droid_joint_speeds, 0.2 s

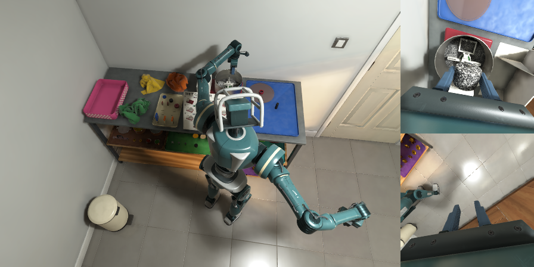R joints 81 120 -98 89 -85 74 -37, 150 -675 149, 0 0 -100, 10 -99 0, 33. L joints 90 48 -73 59 81 -106 -45, 559 414 289, -2 0 -100, -82 -57 2, 55. Torso joints 493. Base. Camera -551 -344 1578, 36 38 -85, 67 -74 -4

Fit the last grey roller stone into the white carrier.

[0.00, 0.02, 0.01, 0.03, -0.01, 0.00, 0.01, 0.70, -0.28, -0.29, -0.01, -0.27, -0.11, 0.33, 0.01, 0.59, 0.000, 0.000, 0.000, 0.00]
